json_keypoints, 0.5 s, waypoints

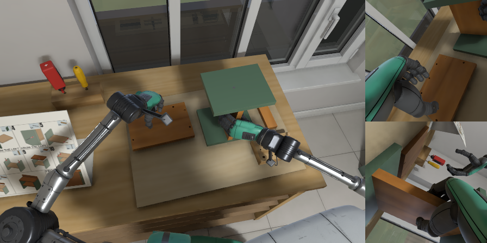R 553 49 132, 92 31 -25, -32 95 0, 31, tips 15 25 124, 21 69 125, 4 71 125, -12 72 122, -28 74 109. L 486 306 185, 0 0 -100, -97 24 0, 52, tips 15 -13 125, 20 -80 126, 4 -80 125, -13 -80 121, -27 -83 110. Base. Camera 77 178 880, 50 4 -87, 10 -100 1
{"right": {"points": [442.9, 12.7, 162.1, 561.2, 25.4, 132.5, 545.2, 73.4, 132.5], "thumb": [15.1, 24.6, 123.8], "index": [20.5, 69.5, 125.0], "middle": [4.0, 71.0, 125.0], "ring": [-12.3, 72.0, 121.9], "little": [-27.7, 73.7, 109.1]}, "left": {"points": [486.5, 306.1, 305.5, 451.2, 314.6, 185.6, 520.8, 297.1, 185.4], "thumb": [15.0, -13.4, 124.9], "index": [20.5, -80.2, 125.6], "middle": [3.7, -80.3, 125.5], "ring": [-12.9, -80.4, 121.4], "little": [-27.2, -82.8, 109.5]}, "base": [0.0, 0.0, 0.000]}

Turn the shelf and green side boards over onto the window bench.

{"right": {"points": [450.4, 14.4, 160.0, 566.8, 32.6, 130.3, 554.5, 69.6, 130.3], "thumb": [15.3, 28.9, 123.9], "index": [21.0, 63.6, 125.1], "middle": [4.0, 63.4, 125.0], "ring": [-12.3, 60.5, 121.9], "little": [-27.8, 63.8, 109.1]}, "left": {"points": [486.6, 306.1, 305.5, 451.2, 314.6, 185.6, 521.0, 297.1, 185.3], "thumb": [14.9, -13.5, 124.9], "index": [20.4, -80.3, 125.6], "ring": [-12.8, -80.6, 121.4], "little": [-27.1, -82.8, 109.5]}, "base": [0.1, 0.1, 0.000]}
